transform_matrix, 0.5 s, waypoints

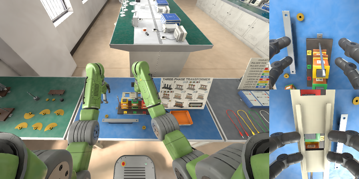R 533 -29 1059, 1 0 -100, -100 1 -1, 37, tips 18 -26 131, 18 27 130, -18 27 130, -18 -26 130. L 522 214 1055, 0 0 -100, 100 -1 0, 74, tips 18 46 146, 18 -45 146, -18 -45 146, -18 45 146. Base. Head 0 52. Camera 109 2 1673, 61 0 -79, 0 -100 0
right matrix: -0.006 -1.000 0.010 0.533 -1.000 0.006 0.004 -0.029 -0.004 -0.010 -1.000 1.059; gripper: 0.037; thumb: 0.018 -0.026 0.131; index: 0.018 0.027 0.130; middle: -0.018 0.027 0.130; ring: -0.018 -0.026 0.130
left matrix: 0.011 1.000 -0.001 0.522 1.000 -0.011 0.003 0.214 0.003 -0.001 -1.000 1.055; gripper: 0.074; thumb: 0.018 0.046 0.146; index: 0.018 -0.045 0.146; middle: -0.018 -0.045 0.146; ring: -0.018 0.045 0.146
base: 0.000 0.000 0.000
head: 0.000 0.909

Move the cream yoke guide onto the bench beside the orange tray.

right matrix: 0.003 -1.000 0.001 0.487 -1.000 -0.003 -0.001 -0.144 0.001 -0.001 -1.000 1.059; gripper: 0.023; thumb: 0.018 -0.012 0.124; index: 0.018 0.007 0.121; middle: -0.018 0.007 0.120; ring: -0.018 -0.007 0.120
left matrix: 0.011 1.000 0.000 0.542 1.000 -0.011 0.001 0.102 0.001 0.000 -1.000 1.041; gripper: 0.075; index: 0.018 -0.046 0.146; middle: -0.018 -0.046 0.146; ring: -0.018 0.046 0.146
head: -0.004 0.907
